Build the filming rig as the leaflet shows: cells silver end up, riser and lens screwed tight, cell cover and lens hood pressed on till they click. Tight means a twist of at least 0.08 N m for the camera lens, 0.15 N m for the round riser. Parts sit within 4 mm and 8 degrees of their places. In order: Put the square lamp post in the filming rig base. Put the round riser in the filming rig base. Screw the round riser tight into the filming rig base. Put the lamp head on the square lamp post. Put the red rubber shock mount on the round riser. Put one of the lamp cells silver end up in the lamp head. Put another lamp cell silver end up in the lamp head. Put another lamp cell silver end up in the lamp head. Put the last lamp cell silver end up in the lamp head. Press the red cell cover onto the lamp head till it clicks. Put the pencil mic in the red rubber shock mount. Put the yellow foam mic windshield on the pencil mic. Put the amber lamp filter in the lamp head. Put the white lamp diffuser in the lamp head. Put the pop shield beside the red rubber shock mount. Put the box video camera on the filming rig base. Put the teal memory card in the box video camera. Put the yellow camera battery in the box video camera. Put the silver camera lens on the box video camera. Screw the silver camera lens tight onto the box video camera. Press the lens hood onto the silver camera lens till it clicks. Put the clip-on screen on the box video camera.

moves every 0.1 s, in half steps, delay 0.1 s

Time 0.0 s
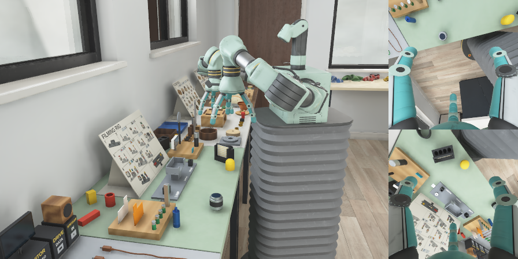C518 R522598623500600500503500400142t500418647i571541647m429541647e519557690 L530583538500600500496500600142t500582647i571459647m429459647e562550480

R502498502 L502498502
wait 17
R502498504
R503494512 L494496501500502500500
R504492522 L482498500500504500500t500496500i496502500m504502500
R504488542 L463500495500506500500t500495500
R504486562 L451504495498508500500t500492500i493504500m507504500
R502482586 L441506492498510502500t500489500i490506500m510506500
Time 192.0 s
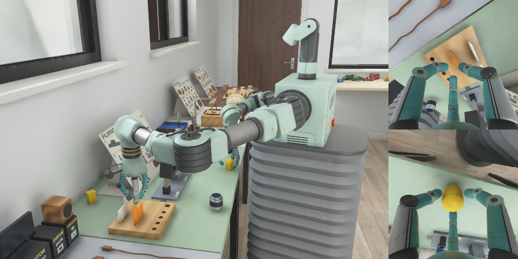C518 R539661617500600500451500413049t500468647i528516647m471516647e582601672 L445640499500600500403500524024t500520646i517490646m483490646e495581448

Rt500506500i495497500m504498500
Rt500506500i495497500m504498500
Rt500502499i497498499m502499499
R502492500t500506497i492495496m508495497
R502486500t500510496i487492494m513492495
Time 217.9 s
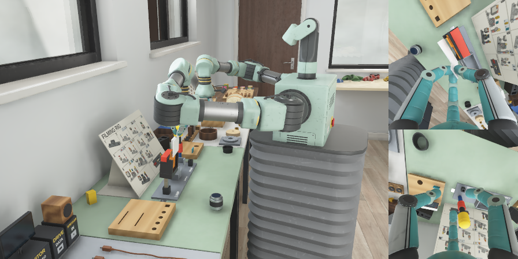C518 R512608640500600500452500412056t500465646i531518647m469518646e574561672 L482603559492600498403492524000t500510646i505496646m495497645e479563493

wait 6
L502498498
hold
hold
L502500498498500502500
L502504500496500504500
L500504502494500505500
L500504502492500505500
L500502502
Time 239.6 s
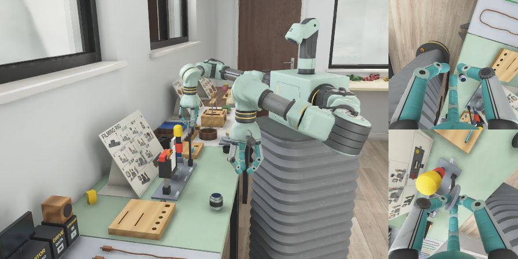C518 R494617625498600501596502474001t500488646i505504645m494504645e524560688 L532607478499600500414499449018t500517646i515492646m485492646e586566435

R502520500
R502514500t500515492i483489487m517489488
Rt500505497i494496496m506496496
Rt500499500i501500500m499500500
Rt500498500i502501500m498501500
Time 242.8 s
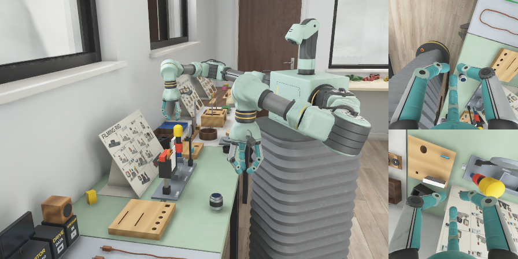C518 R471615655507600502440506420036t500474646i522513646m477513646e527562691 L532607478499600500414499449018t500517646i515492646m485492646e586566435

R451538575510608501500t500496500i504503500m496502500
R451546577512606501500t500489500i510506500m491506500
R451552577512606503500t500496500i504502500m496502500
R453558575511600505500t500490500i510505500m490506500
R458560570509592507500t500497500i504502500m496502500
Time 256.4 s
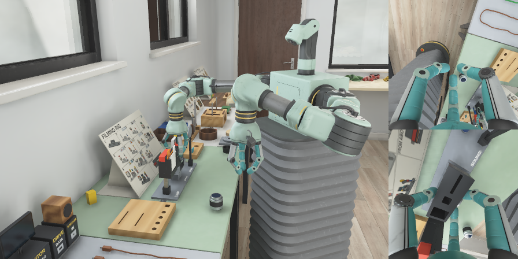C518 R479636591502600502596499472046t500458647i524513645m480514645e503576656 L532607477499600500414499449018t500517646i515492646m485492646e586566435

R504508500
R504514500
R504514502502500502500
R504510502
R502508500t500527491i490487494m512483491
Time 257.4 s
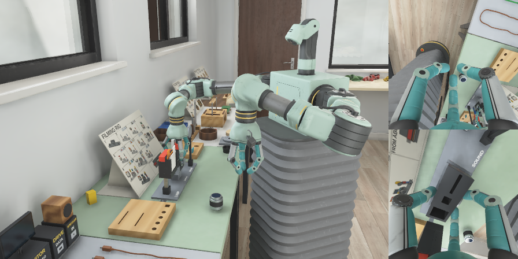C518 R479641591501600503596500472051t500454647i525514645m479516645e503578656 L532607477499600500414499449018t500517646i515492646m485492646e586566435

Rt500489500i518510501m478510501
Rm476511501
Rt500495500m483507501
Rt500502500
Rt500505500i502502500m499500500
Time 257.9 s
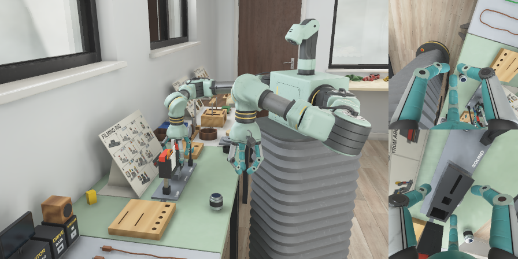C518 R479641591501600503596500472086t500446647i543524647m457525647e503578656 L532607477499600500414499449018t500517646i515492646m485492646e586566435

hold
hold
hold
R502488500
R502476500
R502456500
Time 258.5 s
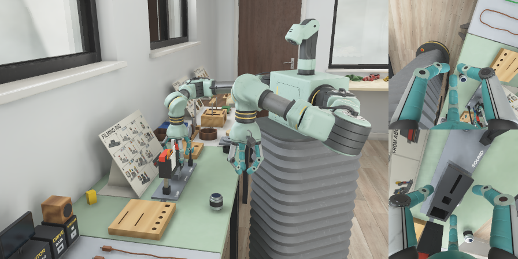C518 R479639591501600503596500472085t500449647i543525647m457525647e503577656 L532607478499600500414499449018t500517646i515492646m485492646e586566435

R502442504t500504500i496498500m503498500
R504428520t500505500m504497500
R506420540498498500500t500508500i493496500m507496500
R508414568t500505500i497498500m503498500
R512414589t500507499i491495499m509495499
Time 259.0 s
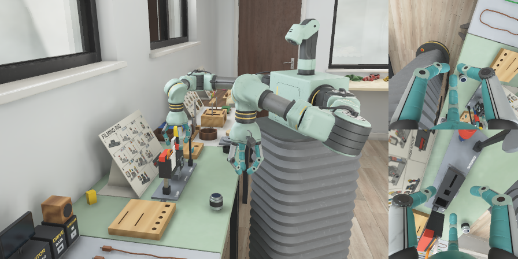C518 R480623597501600502596500473071t500457647i538522647m462522647e505567662 L532607477499600500414500449018t500517646i515492646m485492646e586566435

R518424609t500503500i497498500m503498500
R521438617500498500500t500510500i491495500m509495500
R526456624t500511500i490494500m510494500
R530474626498498500500t500512500i490494500m510494500
R534500625t500512500i490494500m510494500
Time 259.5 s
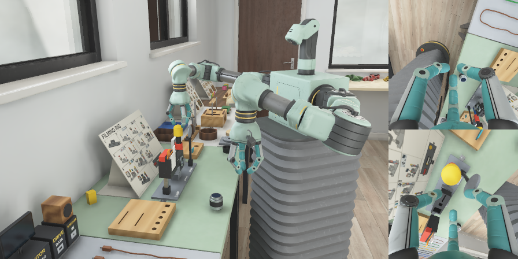C518 R484610624500600501597500474043t500470646i526515646m474515647e520561684 L532607478499600500414499449018t500517646i515492646m485492646e586566435

R536524623500498500500t500503499i496498499m504498499
R537550613t500511496i485492494m515491494
R536570603t500504500i496498500m504498500
R534590585500500500500t500508497i491495496m509495496
R531602573t500498502i503502503m497502503
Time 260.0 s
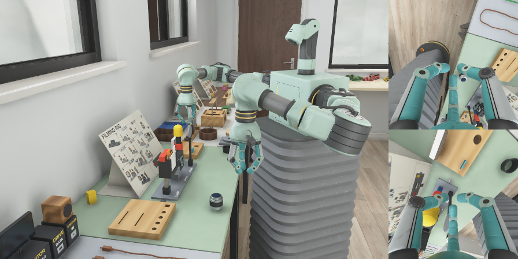C518 R491623651500600500597500475019t500482645i514509644m485508644e540568701 L532607478499600500414499449018t500517646i515492646m485492646e586566435

R530608557500498500500t500503499i496497498m505497498
R524608546t500510496i487492493m514492493
R519596530t500501500i499499500m501499500
R516580521t500494503i507504504m492505504
R511554511t500492504
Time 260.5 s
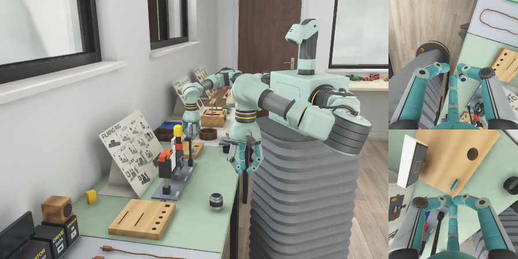C518 R496647661501600500597499476012t500484645i511506644m489506644e548574706 L532607478499600500414499449018t500517646i515492646m485492646e586566435

R509534507i506504503m494504503
R504514504
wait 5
R502496498
hold
hold
R502502496
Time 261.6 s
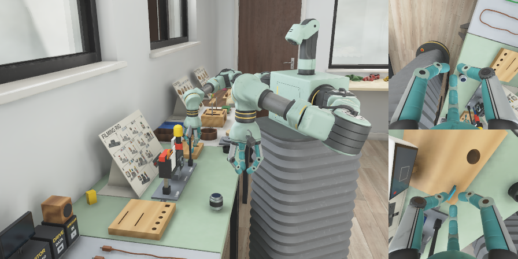C518 R497652662500600500597500476024t500480647i517510647m483510647e549575706 L532607478499600500414499449018t500517646i515492646m485492646e586566435

R502510496498500500500
R502522496
R502528498
R502526498
R504518500t500504500i497498500m504498500
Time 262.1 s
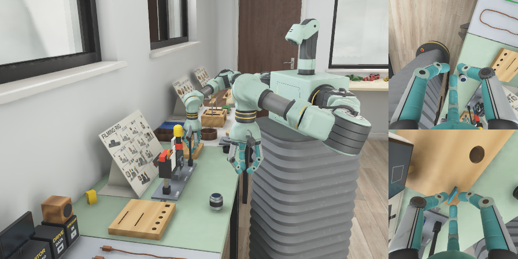C518 R497657661500600499597499476024t500480647i517510647m483510647e547576706 L532607478499600500414499449018t500517646i515492646m485492646e586566435

R504508500t500505500i496498500m505497500
R502502500t500505500i496497500
Rt500505500i496497500m505497500
Rt500505500i496497500m505497500
Rt500505500i495498500m505497500
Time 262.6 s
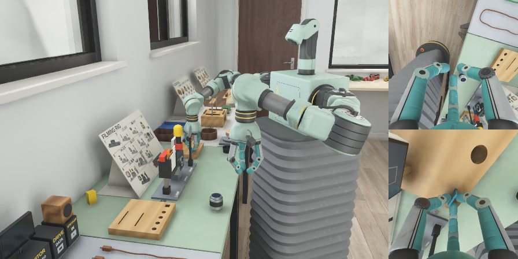C518 R497659661500600499597500476010t500488647i512506647m489506647e547576705 L532607478499600500414499449018t500517646i515492646m485492646e586566435

Rt500501500i495498500m505497500
Ri495497499m500499499
Rt500499499i495496499
R504490500t500504498i497497498m505496497
R504480500t500510496i493495495m511493494
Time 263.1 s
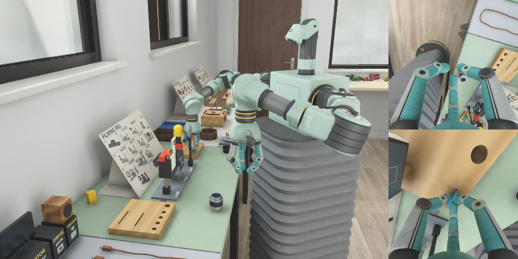C518 R497658661500600499597499476005t500487647i507504647m492505647e547576706 L532607478499600500414499449018t500517646i515492646m485492646e586566435

R502468500t500515493i487492491m517490490
R502462500t500515493i485491490m516490490
R502462498
R502470498i485490489
R502482500m514489490
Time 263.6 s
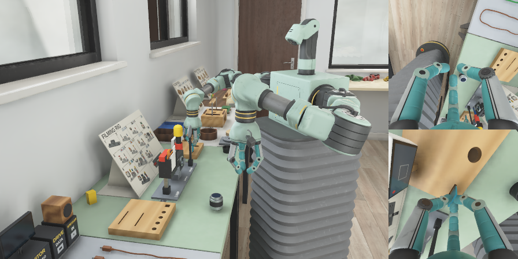C518 R497651661500600499597500476001t500490647i506504646m495505646e549575706 L532607478499600500414499449018t500517646i515492646m485492646e586566435

hold
hold
hold
R502488498
R501474494
R499450488500500502500
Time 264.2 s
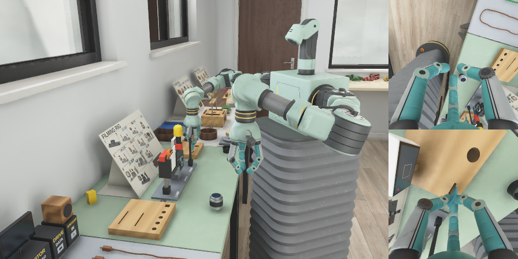C518 R497649661500600499597500476001t500490647i506504646m495504646e549574706 L532607478499600500414499449018t500517646i515492646m485492646e586566435

R496430482
R493404473
R490386463e468476485
R489376451t500514492m513489490e454468476 Le498498502
R486378439502502500500e443460467
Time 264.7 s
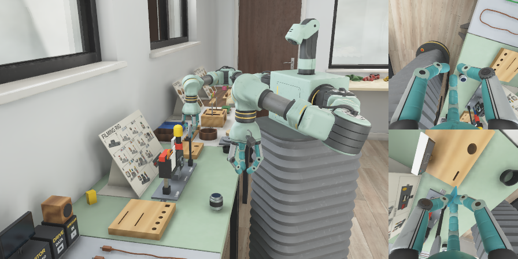C518 R495627654499600499597501476000t500490647i506504646m495504646e545570704 L532607478499600500414499449018t500517646i515492646m485492646e586566435

R483386425e427460455
R480396412
R474414396500500500500
R471438384500500502500m512489491
R466472377
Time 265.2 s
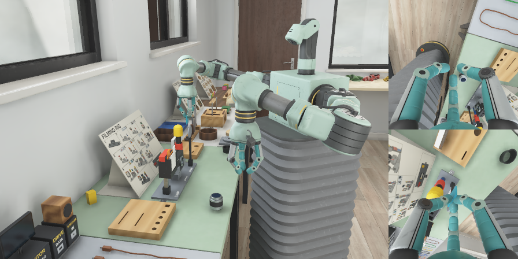C518 R489605633499600500597501475000t500490647i506504646m495504646e527560691 L532607478499600500414499449018t500517646i515492646m485492646e586566435

R464502375
R464536379
R465558389500502502500
R472574412
R478578436
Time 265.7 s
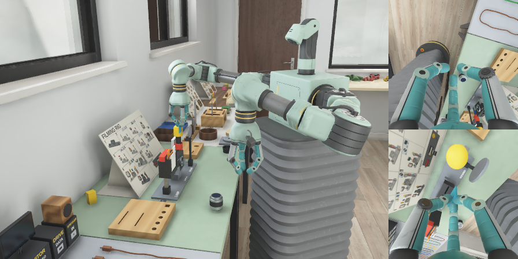C518 R481613605498600501597502474000t500490647i506504646m495504646e509563669 L532607477499600500414499449018t500517646i515492646m485492646e586566435

R486570463
R494556480
R499534494
R500516500m511489492
R502506502500500502500
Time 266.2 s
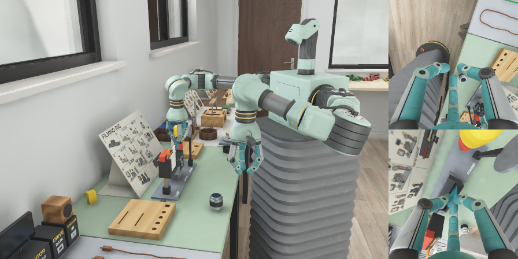C518 R479626600498600501597502474000t500490647i506504646m495504646e507570664 L532607478499600500414499449018t500517646i515492646m485492646e586566435

R502504502t500513493m516490489
hold
R502502502
hold
R502500502
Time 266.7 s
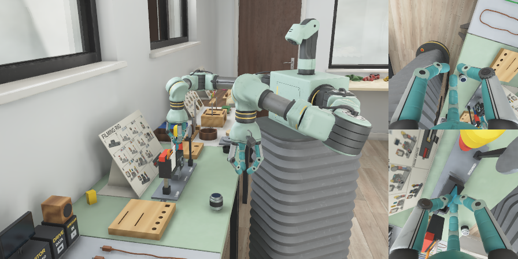C518 R479627600497600501596503474000t500490647i506504646m495504646e507571665 L532607477499600500414499449018t500517646i515492646m485492646e586566435

hold
hold
hold
R502498500
hold
hold
hold
R502498502
R502498504
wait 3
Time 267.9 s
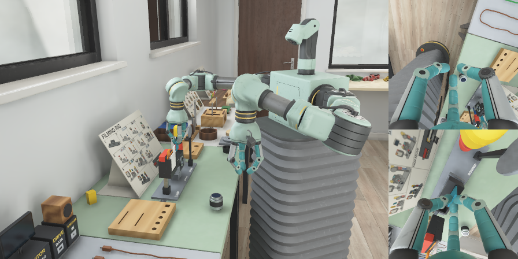C518 R479627600497600501596503474000t500490647i506504646m495504646e507571665 L532607478499600500414499449018t500517646i515492646m485492646e586566435

R504502502
R504506502500498500500
R504508502
R502506500
R502504500
R502504500
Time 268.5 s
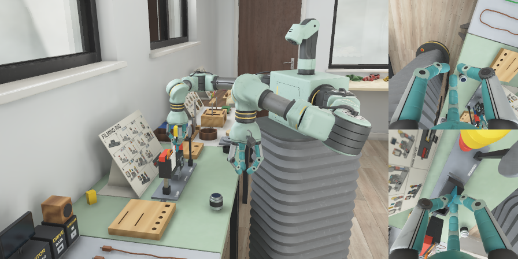C518 R479629600497600501597503475000t500490647i506504646m495504646e507572665 L532607478499600500414499449018t500517646i515492646m485492646e586566435

R502504502
R502504502
hold
hold
hold
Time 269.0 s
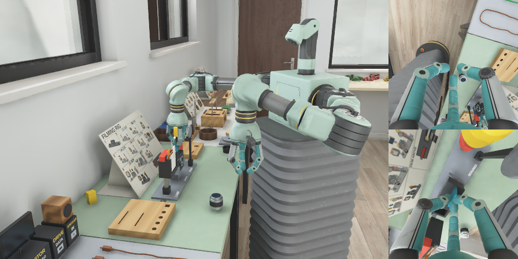C518 R479630600497600501597503475000t500490647i506504646m495504646e507573665 L532607478499600500414499449018t500517646i515492646m485492646e586566435

R502506500
R502514502498500502500
R502520502
R504520502496500502500
R504516500498500500500
R502512500t500510495i489493493m512492493
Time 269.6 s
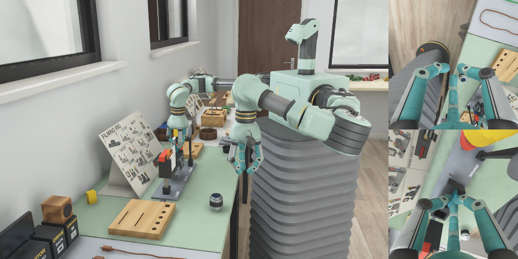C518 R479634600496600500597504475000t500490647i506504646m495504646e507576666 L532607478499600500414499449018t500517646i515492646m485492646e586566435

Rt500503499i496497498m504497498
Rt500499500i501500500m499500500
Rt500498500i502501500m498501500
R502500502t500497499i503502499m497502499
Rt500496499i503502499m496502499
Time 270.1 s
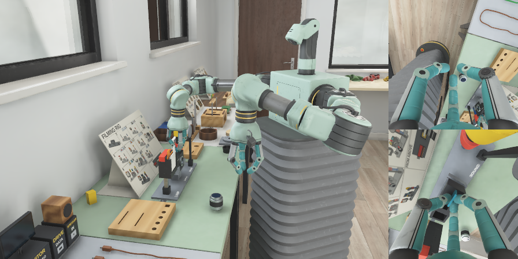C518 R479635600496600500597503475005t500487647i508505646m493506646e507576666 L532607478499600500414499449018t500517646i515492646m485492646e586566435

Rt500493499i506503500m491504500
Rt500497500i506503501m493503501
Rm495502501
hold
hold
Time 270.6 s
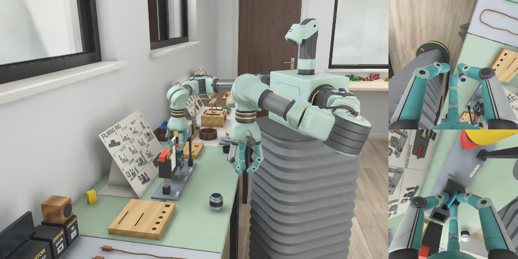C518 R479635600496600500597503475019t500482646i515509647m485509646e507576666 L532607478499600500414499449018t500517646i515492646m485492646e586566435

hold
R502488500
R504474502
R504452502
R507432505
R514408519
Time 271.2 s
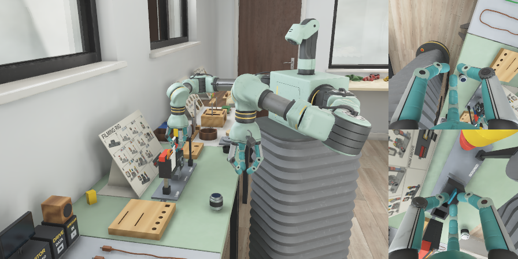C518 R479630600496600500597503475020t500482646i515509647m485509646e507572666 L532607478499600500414499449018t500517646i515492646m485492646e586566435

R521392536500500498500
R532392561
R542404582500500496500
R550426600
R552444606
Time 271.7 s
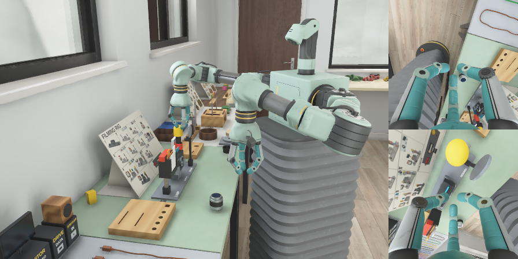C518 R485607613498600499597502475020t500482646i515509647m485509646e516560679 L532607477499600500414499449018t500517646i515492646m485492646e586566435

R547466598502500496500
R540480583
R528492558
R518494537
R510496517
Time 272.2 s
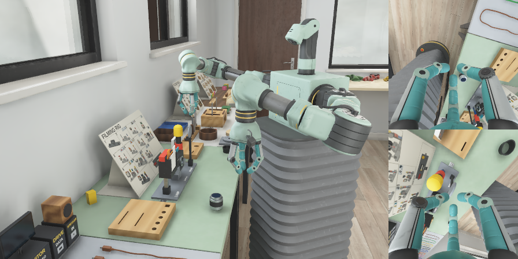C518 R494601632499600499597500475020t500482646i515509647m485509646e529559692 L532607478499600500414499449018t500517646i515492646m485492646e586566435

hold
hold
hold
B500500499
B500501494
B499503487
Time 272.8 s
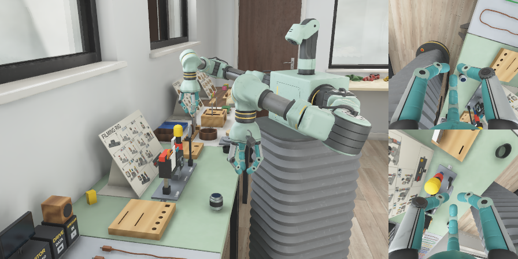C518 R495601634500600500597500475020t500482646i515509647m485509646e530559693 L532607478499600500414499449018t500517646i515492646m485492646e585566435

B499505480
B499507474
B499508468
B499509461
B499511455
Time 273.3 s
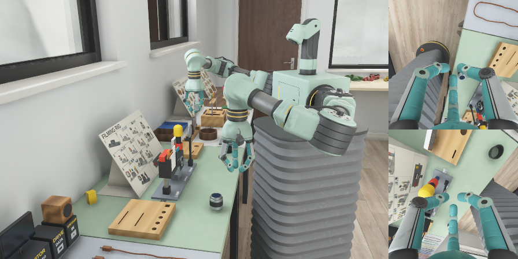C518 R501601641500600500594500467020t500482646i515509647m485509646e540559697 L526607482499600500410499456018t500517646i515492646m485492646e576566435

B498512449
B498513444
B498515438
B498516434
B498517430
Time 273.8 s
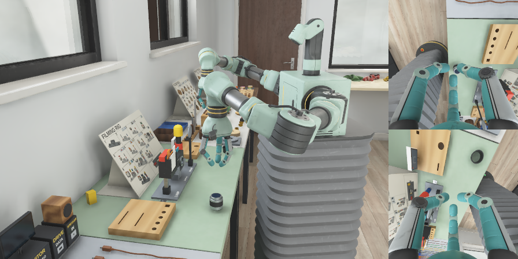C518 R521601657500600500585500447020t500482646i515509647m485509646e575559703 L510607497499600500403499477018t500517646i515492646m485492646e546566441

B498518426
R502498498 B498519422
B498519420
B498520418
B498520416
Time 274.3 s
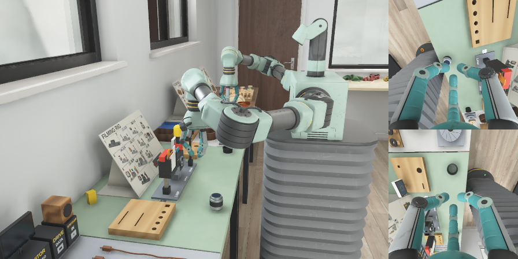C518 R551601670500600500567500425020t500482646i515509647m485509646e617559699 L496607519500600500400500505018t500517646i515492646m485492646e514566456

B498521414
B498521413
B498521413
B498520414
B498520416
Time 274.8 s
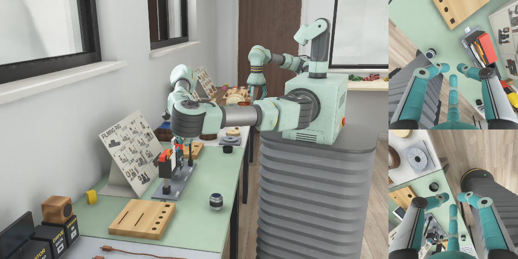C518 R587601675500600500540500408020t500482646i515509647m485509646e659559681 L487607549500600501407500536018t500517646i515492646m485492646e485566484

B498520417
B498520419
B498519421
B498518424
B498517428
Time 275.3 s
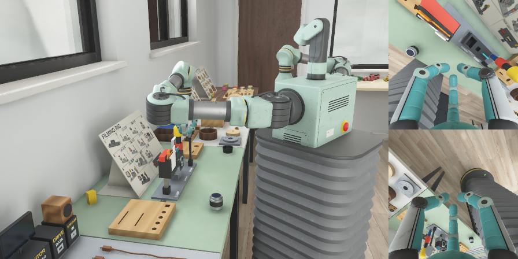C518 R618601669500600500513500401020t500482646i515509647m485509646e686559659 L488607575500600501420500560018t500517646i515492646m485492646e469566510

B498516432
B498515436
B498514441
B498513447
B498512452
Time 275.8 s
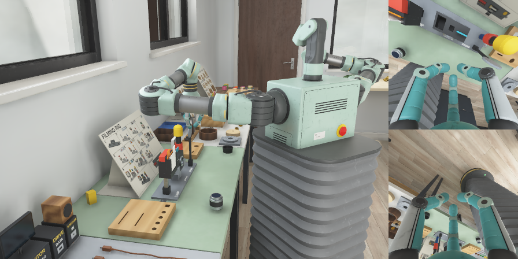C518 R647601656500600500486500401020t500482646i515509647m485509646e710559626 L496607600500600501439500579018t500517646i515492646m485492646e460566544

B499510458
B499509464
B499507471
B499505477
B499504484
